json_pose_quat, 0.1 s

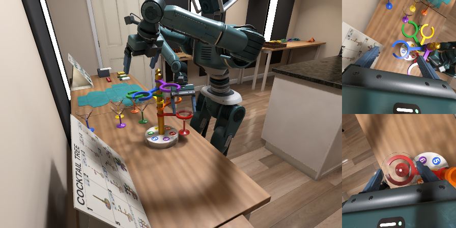R 336 203 165, 13 48 -87, 97 -24 1, 86. L 541 237 404, 13 -48 -87, -97 -26 0, 100. Base. Camera 737 912 566, -38 -81 -46, -90 43 -2
{"right": {"position": [0.336, 0.203, 0.165], "rotation": [0.157, -0.762, -0.594, -0.206], "gripper": 0.086}, "left": {"position": [0.541, 0.237, 0.404], "rotation": [0.155, 0.767, -0.588, 0.204], "gripper": 0.100}, "base": [0.000, 0.000, 0.000]}

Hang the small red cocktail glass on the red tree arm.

{"right": {"position": [0.337, 0.203, 0.164], "rotation": [0.156, -0.762, -0.594, -0.205], "gripper": 0.100}, "left": {"position": [0.542, 0.237, 0.404]}}
